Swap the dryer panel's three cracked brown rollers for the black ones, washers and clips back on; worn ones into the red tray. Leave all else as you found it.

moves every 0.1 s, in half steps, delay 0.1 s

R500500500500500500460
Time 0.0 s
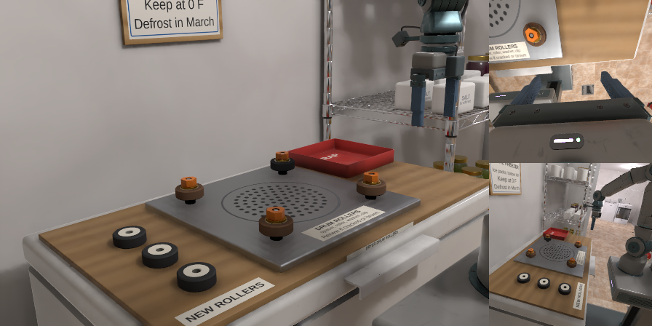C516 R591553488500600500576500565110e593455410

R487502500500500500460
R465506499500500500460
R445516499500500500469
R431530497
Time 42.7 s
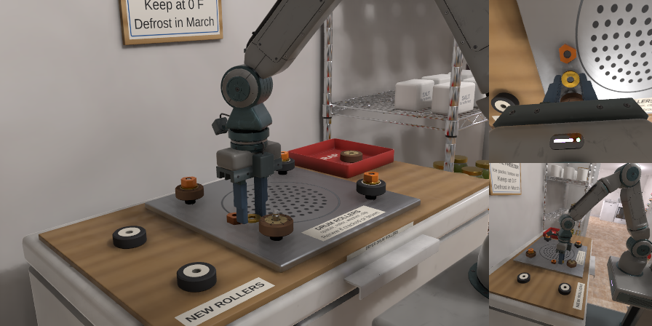C516 R500588456500600500576500565033e557467429

R500510500
hold
hold
hold
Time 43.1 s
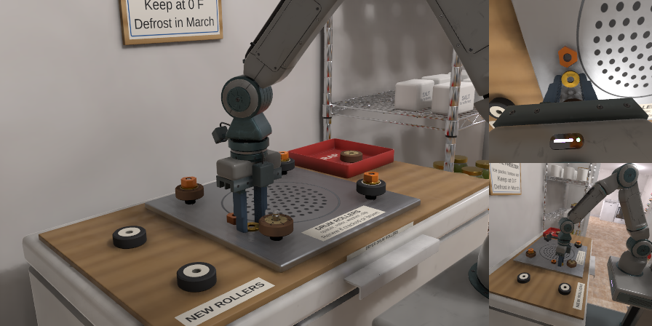C516 R500591456500600500576500565033e555469431

R501500498500500500538
hold
R500500500
hold
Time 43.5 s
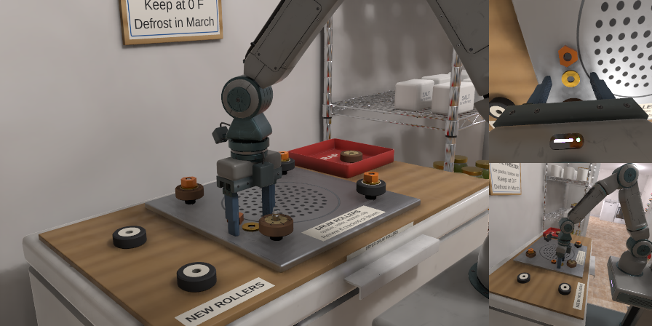C516 R500591456500600500576500565071e555469430

R506494496
R516484485
R528476469
R538478456
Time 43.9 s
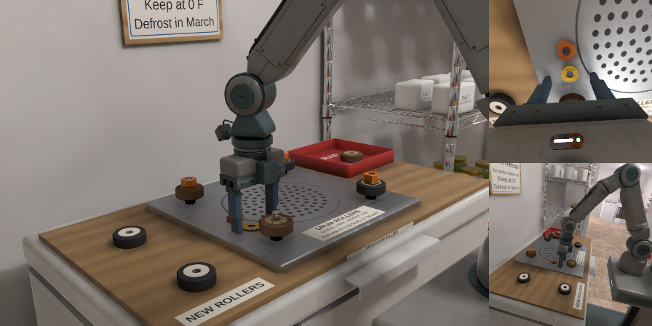C516 R503589454500600500576500565071e557467429

R539486454
R531494461
R521498474
R510500489
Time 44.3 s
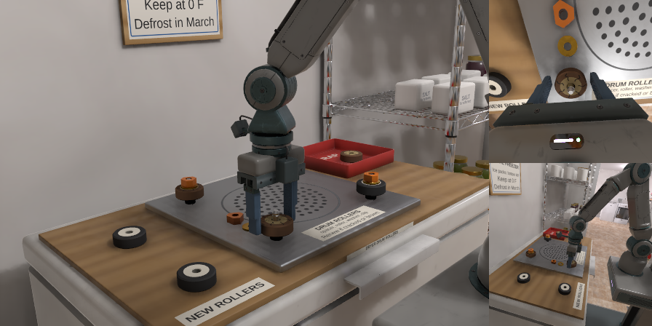C516 R510587445500600500576500565071e563463422

hold
hold
hold
R502500501500500500460
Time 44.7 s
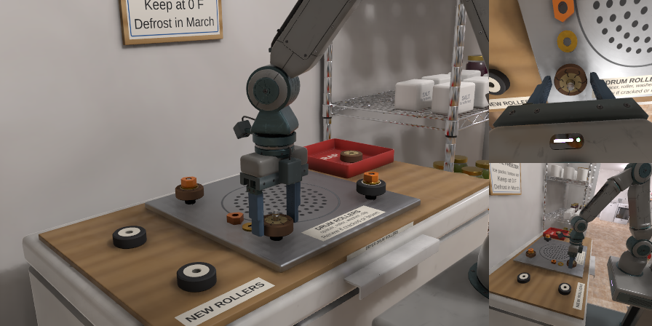C516 R510587444500600500576500565071e564462421

R500500500500500500460
R500500500500500500460
R500500500500500500490
R500488500500500500490
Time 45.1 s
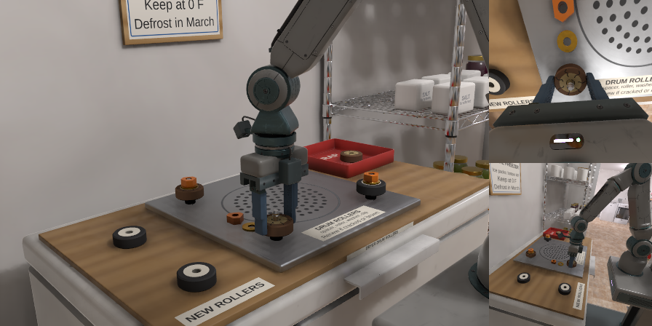C516 R510587444500600500576500565057e564462421

R500468500500500500490
R500440500
R502416501
R512426521
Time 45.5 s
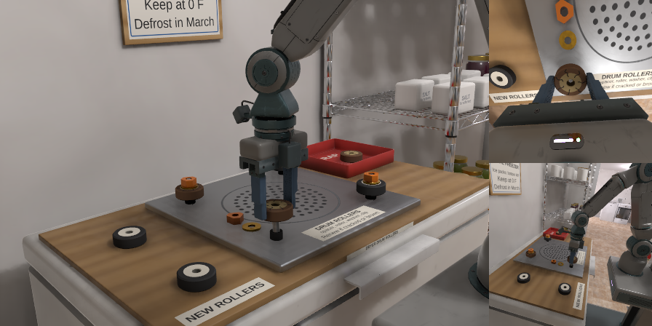C516 R510578444500600500576500565057e568460418

R530462558
R543492588
R548500597
R549500595
